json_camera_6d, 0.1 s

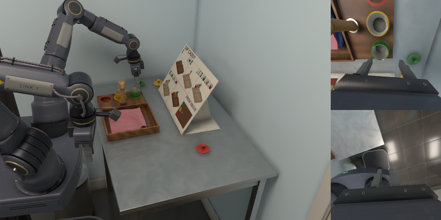R -222 130 922, -2 83 56, 9 56 -82, 22. L -148 -148 1652, 7 81 58, -18 -56 81, 76. Base. Camera 900, 2 -83 -56
{"right": {"position": [-0.222, 0.130, 0.922], "rotation": [0.996, -0.033, 0.084, 0.088, 0.563, -0.822], "gripper": 0.022}, "left": {"position": [-0.148, -0.148, 1.652], "rotation": [-0.981, 0.162, -0.106, -0.180, -0.562, 0.808], "gripper": 0.076}, "base": [0.000, 0.000, 0.000]}

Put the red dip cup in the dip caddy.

{"right": {"position": [-0.222, 0.130, 0.922], "rotation": [0.996, -0.033, 0.084, 0.088, 0.562, -0.823], "gripper": 0.022}, "left": {"position": [-0.126, -0.187, 1.689], "rotation": [-0.933, 0.358, -0.044, -0.250, -0.554, 0.794], "gripper": 0.076}, "base": [0.000, 0.000, 0.000]}
